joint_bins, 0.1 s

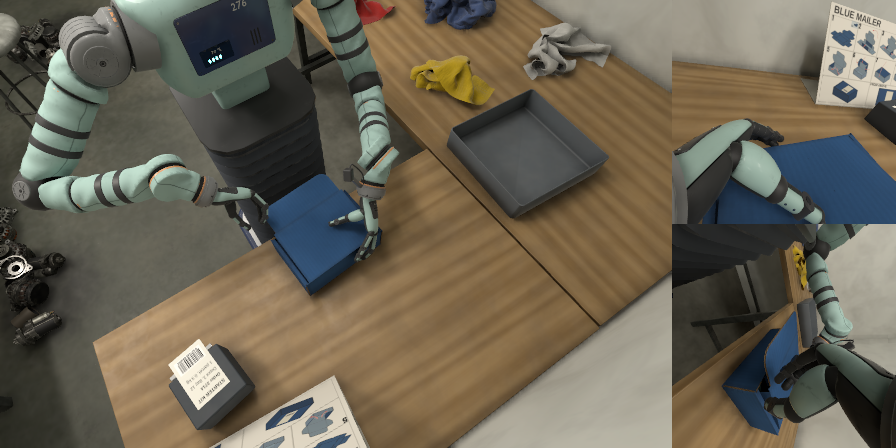R joints 12 58 -34 138 62 -60 -22, 341 -149 970, 55 0 -83, 1 100 1, 20, tips 13 23 104, 17 55 105, 4 56 105. L joints 20 12 -22 96 56 -70 77, 474 9 918, -10 -80 -59, -96 -8 27, 81, tips 15 11 103, 18 -89 104, 4 -90 105. Torso joints 339. Base. Camera 791 -159 1710, -41 19 -89, 53 84 -6

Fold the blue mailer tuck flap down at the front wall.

141 124 120 125 141 115 141 60 128 129 128 129 128 128 128 128 128 126 128 127 128 125 134 123 255 126 127 128 128 128 128 128 128 128 128 128 128 128
